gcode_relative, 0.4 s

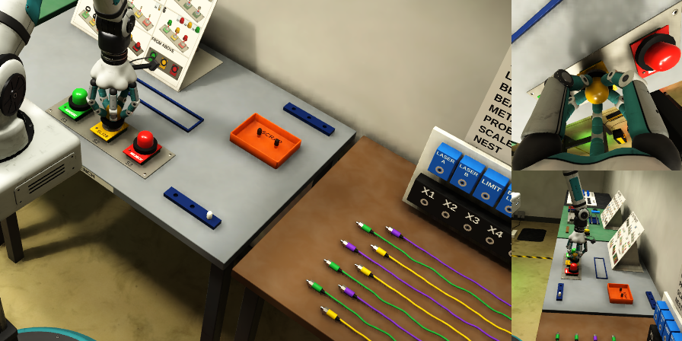R 486 178 69, -8 -3 -100, -98 -18 8, 31, tips 0 -25 147, 24 -8 147, 15 17 146, -12 19 145, -21 -8 146. Base. Camera -356 -773 1214, 59 36 -72, 63 -77 13

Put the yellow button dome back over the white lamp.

G91 G1 X0.7 Y0.7 Z-2.4 A0.9 B-1.6 C0.0 S16.0
